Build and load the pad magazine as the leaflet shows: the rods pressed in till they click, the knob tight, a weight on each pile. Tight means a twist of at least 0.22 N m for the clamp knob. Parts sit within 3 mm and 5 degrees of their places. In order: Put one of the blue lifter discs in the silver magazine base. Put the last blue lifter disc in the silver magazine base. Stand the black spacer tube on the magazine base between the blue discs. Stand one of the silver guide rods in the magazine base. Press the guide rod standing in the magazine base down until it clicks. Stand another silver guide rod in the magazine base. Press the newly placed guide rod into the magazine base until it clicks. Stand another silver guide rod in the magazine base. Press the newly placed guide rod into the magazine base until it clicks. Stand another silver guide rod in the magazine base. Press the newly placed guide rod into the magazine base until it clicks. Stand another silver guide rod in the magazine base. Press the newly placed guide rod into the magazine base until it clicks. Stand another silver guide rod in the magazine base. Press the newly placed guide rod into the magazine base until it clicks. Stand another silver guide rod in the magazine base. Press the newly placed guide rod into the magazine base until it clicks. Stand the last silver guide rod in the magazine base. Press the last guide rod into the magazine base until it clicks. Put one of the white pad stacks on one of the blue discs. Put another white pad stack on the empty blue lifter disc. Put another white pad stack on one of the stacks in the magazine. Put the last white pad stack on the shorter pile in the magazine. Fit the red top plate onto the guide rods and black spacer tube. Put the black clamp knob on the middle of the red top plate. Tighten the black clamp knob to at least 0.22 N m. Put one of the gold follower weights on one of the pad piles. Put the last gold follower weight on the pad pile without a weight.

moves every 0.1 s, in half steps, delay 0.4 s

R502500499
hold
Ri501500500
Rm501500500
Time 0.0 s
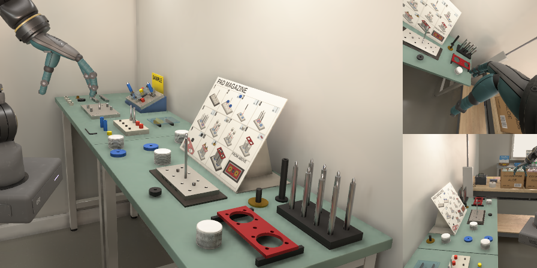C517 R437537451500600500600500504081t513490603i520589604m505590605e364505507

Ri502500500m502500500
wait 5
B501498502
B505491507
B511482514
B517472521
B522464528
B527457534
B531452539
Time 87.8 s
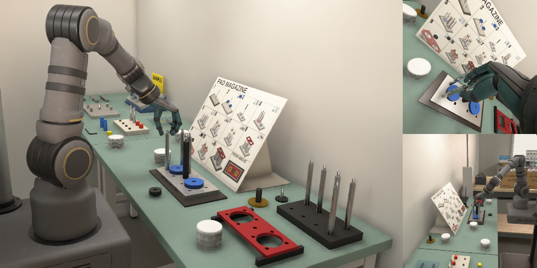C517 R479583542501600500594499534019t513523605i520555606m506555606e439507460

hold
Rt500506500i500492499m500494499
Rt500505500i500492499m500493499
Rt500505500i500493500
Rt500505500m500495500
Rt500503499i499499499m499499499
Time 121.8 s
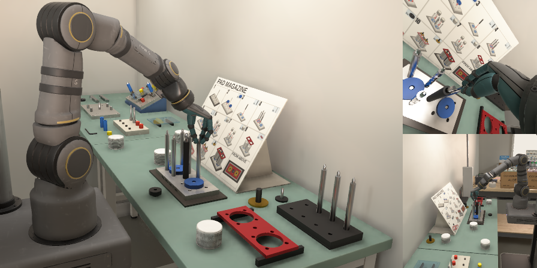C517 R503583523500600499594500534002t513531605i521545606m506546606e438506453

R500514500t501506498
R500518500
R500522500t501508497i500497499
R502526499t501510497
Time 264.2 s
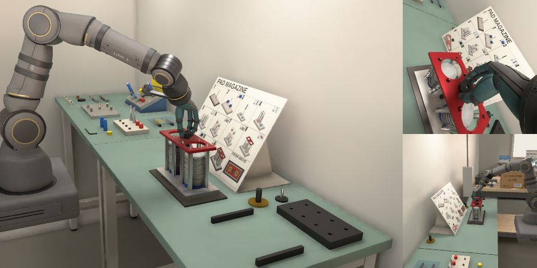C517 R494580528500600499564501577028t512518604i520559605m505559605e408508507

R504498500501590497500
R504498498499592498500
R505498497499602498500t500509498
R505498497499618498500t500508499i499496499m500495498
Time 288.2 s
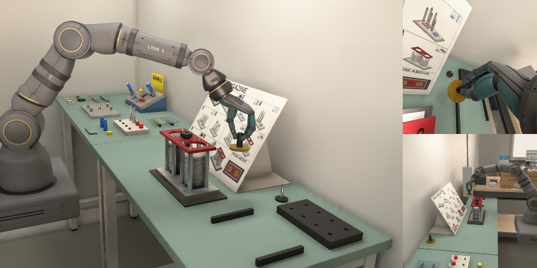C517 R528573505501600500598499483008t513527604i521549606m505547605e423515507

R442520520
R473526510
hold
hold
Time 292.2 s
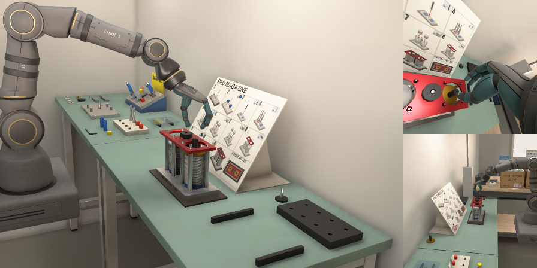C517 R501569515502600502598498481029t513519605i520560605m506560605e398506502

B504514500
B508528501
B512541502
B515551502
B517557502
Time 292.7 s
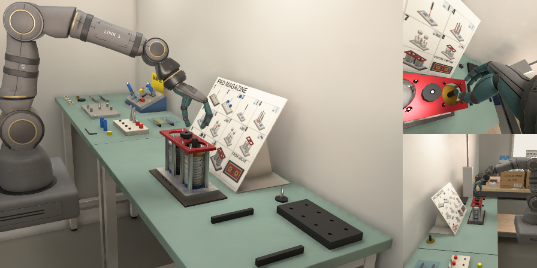C517 R501569515502600502598499481028t513519605i520559605m506560605e398506502

B517559502
B516556502
B514549501
B511538501
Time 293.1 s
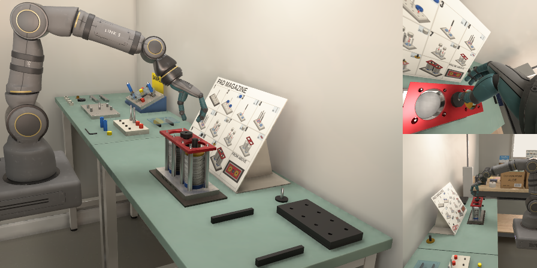C517 R497569534502600502598498482028t513519605i520559605m506560605e395506518

B507524501
hold
hold
hold
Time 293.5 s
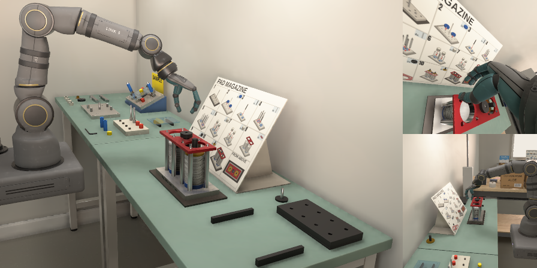C517 R492569558502600502598498482028t513519605i520559605m506560605e391506541

hold
hold
hold
hold
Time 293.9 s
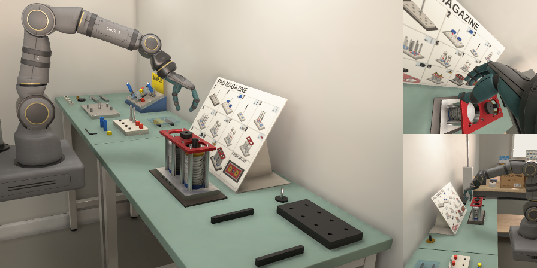C517 R492569561502600502598498482028t513519605i520559605m506560605e389506548

R494506519500498500500
R486512542500494500500
R474522573500488500500
R466528598498484501500
R459534613498482501500
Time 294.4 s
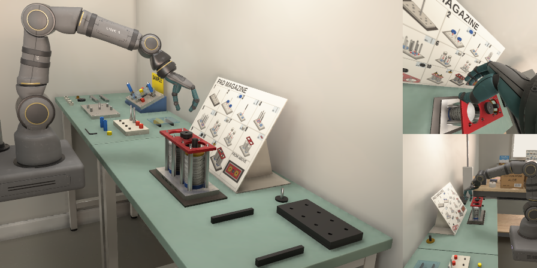C517 R492569561502600502598498482028t513519605i520559605m506560605e389506548

R457536623498480501500
R462538627500480500500
R470540630500480500500
R485542631500478500500
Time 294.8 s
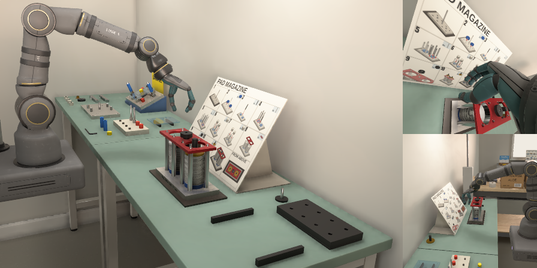C517 R487573573502600502599498489028t513519605i520559605m506560605e389506548

R501542632499478503500
R519542628499478503500
R536542626501478502500
R556542620500478500500
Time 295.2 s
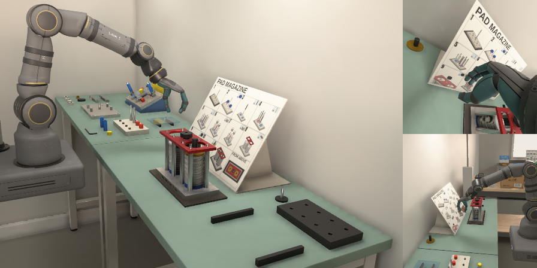C517 R481579594502600501600498500028t513519605i520559605m506560605e390506552

R568542613500478500500
R580540607500480500500
R586540601502480499500
R589540597502480499500
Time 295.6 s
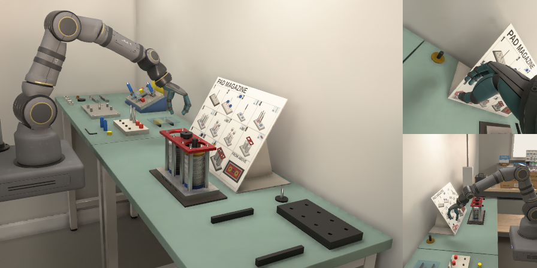C517 R484586615500600500599500512028t513519605i520559605m506560605e400510562

R585542590501480497500
R564546568501484497500
R542550541502486499500
R523536517
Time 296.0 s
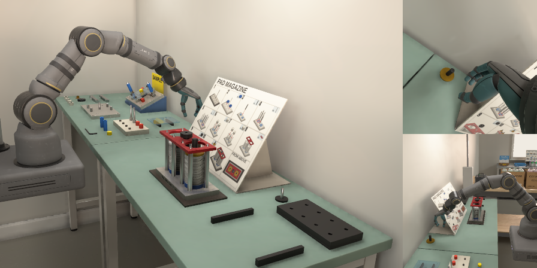C517 R497592633499600500597501524028t513519605i520559605m506560605e414521573

R512520505
hold
hold
hold
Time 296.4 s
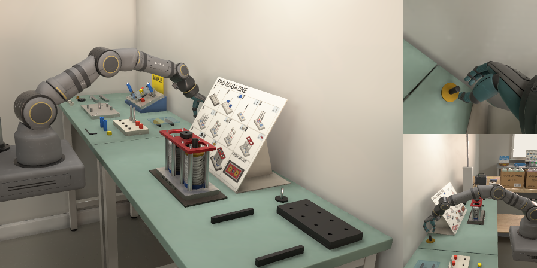C517 R507600644500600499595501533028t513519605i520559605m506560605e425538581

hold
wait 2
R501498497
hold
hold
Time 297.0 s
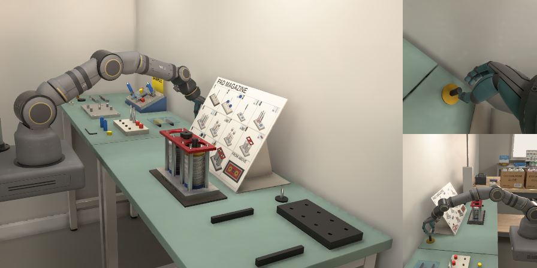C517 R508602645500600500594500534028t513519605i520559605m506560605e427541581

R499516498499500498500
R499532498
R497548499
R499548498
R499534498
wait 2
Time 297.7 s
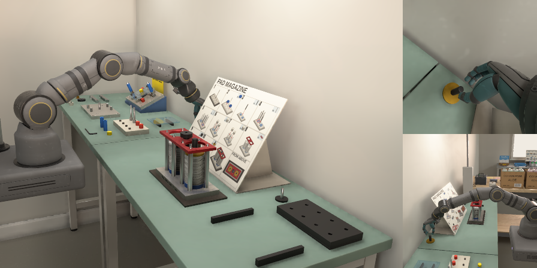C517 R508605644501600500594500534028t513519605i520559605m506560605e426541582

hold
hold
Rt500506500i500496500m500495500
hold
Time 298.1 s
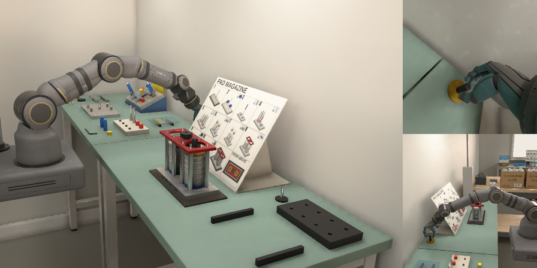C517 R507610644501600500594500534028t513519605i520559605m506560605e427542583

Ri500496500m500495500
Rt500505500i500495500m500494500
Rt500505500m500495500
Rt500505500i500495500m500494500
Rt500501500i500495500m500494500
Ri500495500m500499499
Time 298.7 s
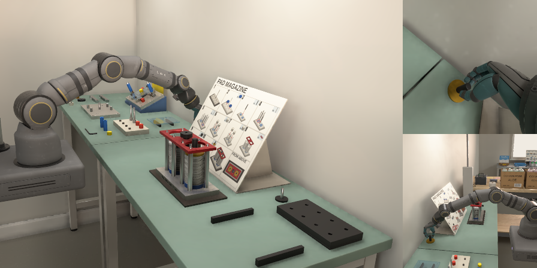C517 R507610644501600500594500534019t513524605i520556605m506555605e427542583

Rt500503499i499499500m500498499
Rt501509497i499499499m499497498
Rt501513496i499498498m499495498
Rt501510497m499496498
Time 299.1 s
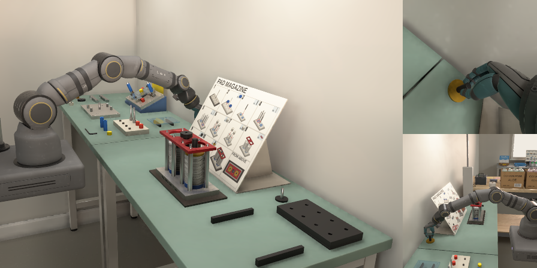C517 R507610644501600500594499534011t513527605i520551605m506550606e427542583

hold
Rt500508498
hold
hold
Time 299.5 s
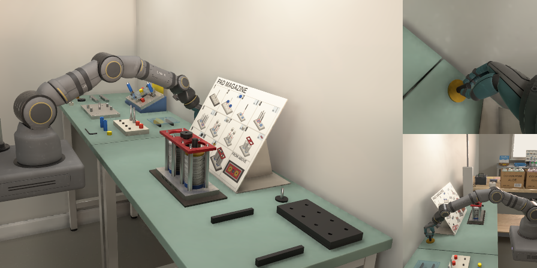C517 R507610644501600500594500534009t513528604i520550605m505550605e427542583

R501478497
R501454497
R500418496
R495396491
R477394467t500509497i499496499m500495498
R455410438t500510497i499495499
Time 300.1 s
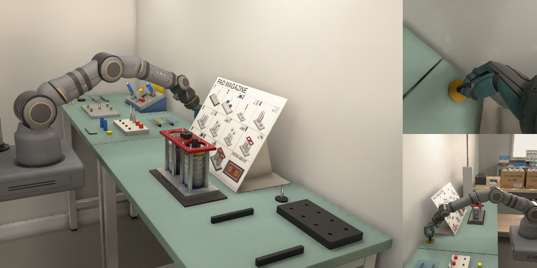C517 R507610644501600500594500534009t513528604i520550605m505550605e427542583

R435434410t500511497m500494498
R425452395
R422464385
R421468384
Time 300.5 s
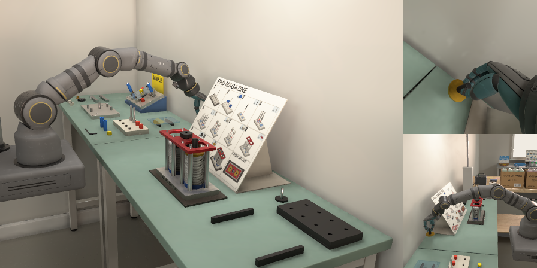C517 R507596643501600500594499534009t513528604i520550605m505550605e425536580

R424470380
R430470379
R439470374
R450468370
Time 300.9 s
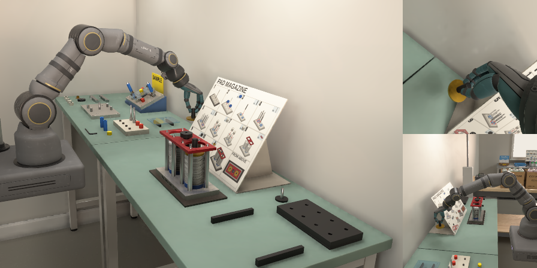C517 R496586628501600500594499534009t513529605i520550605m505550606e413518568

R463468365
R476468363
R491468362
R503468362
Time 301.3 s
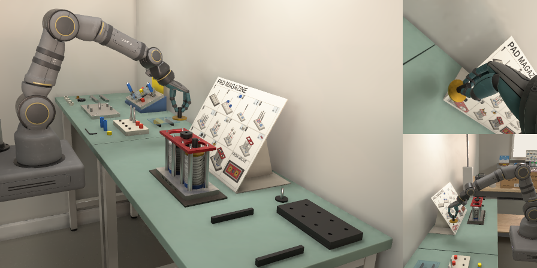C517 R484581608501600500594499534009t513529605i520550605m505550606e398508556

R516468362
R524468364
R531468365
R535470367
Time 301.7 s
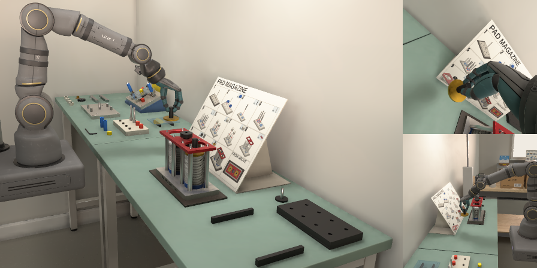C517 R479576587501600500594499534009t513529605i520550605m505550606e385505548

R537472366
R536478374
R528498401
R518520433
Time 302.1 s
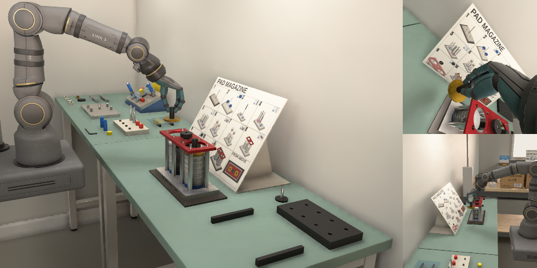C517 R482571564501600500594499534009t513529605i520550605m505550606e382505545

R509524466
Rt499510496
hold
hold
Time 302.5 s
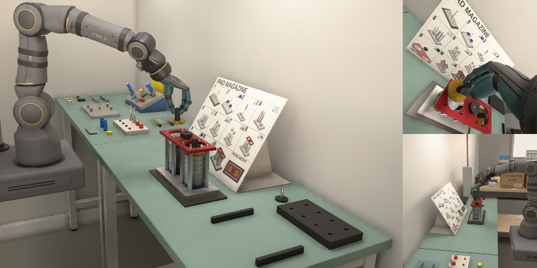C517 R487568544501600500594499534009t513529605i520550605m505550606e388505544

hold
hold
hold
R501500502
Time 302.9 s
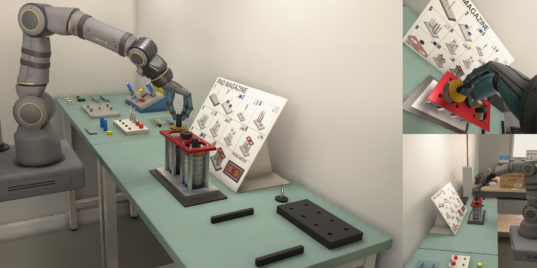C517 R488571539501600500594499534009t512529604i520550605m505550606e390506544

R502500504
hold
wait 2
R500502500501500497500
R500504500503500494500
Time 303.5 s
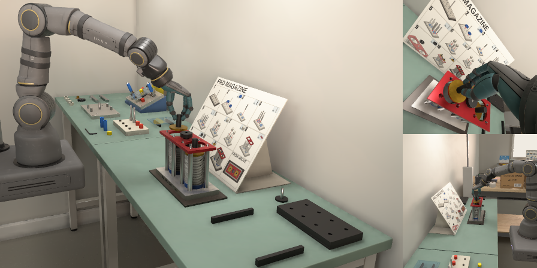C517 R488571540501600500594499534009t512529604i520550605m505550606e390506544

R498512501
R500520500
R500526500
R502530499
R500532500
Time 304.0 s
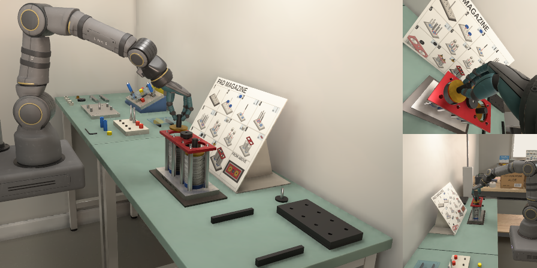C517 R488571540502600500594498534009t512529604i520550605m505550606e390506544

R500532500
R500530500t501510497i499495498
R500526500
R502518499
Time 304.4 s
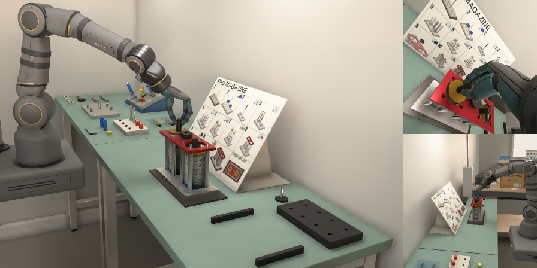C517 R488575540504600501594496534009t512529604i520550605m505550606e390506544

hold
hold
hold
Rt501508498i499496499m500495498
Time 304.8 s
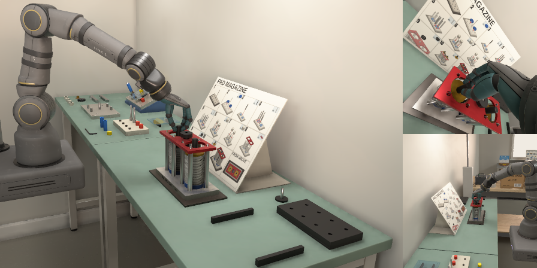C517 R488580540504600501594496534009t512529604i520550605m505550606e392506544

R501502502500502500500t500503499i500499499m500498499
Rt500499500i500501500m500501500
R501498502500500500500t500499500i500501500m500502500
R502480499t500498500i500502500m500502500
R500456500t500498500i500503500m500503500
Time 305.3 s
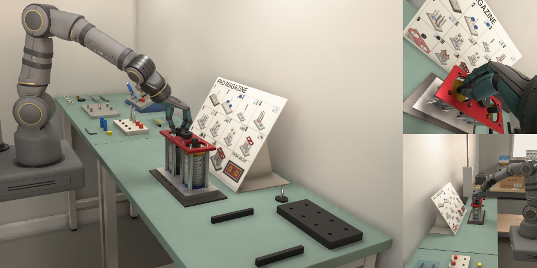C517 R488581540504600501594496534009t512528604i520550605m505550606e392506544

R493426499t500494500i500506500m500507500
R480402502499500503500t501489500i500511501m500511500
R456396503498500505500t501488500i500512501m500512500
R436400503i500509500
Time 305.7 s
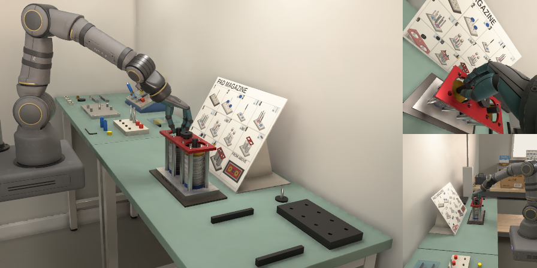C517 R488580540504600501594496533013t512526604i520551605m505552606e392506544

R431420503498500505500
R442438502
R464464501
R484482500499500503500
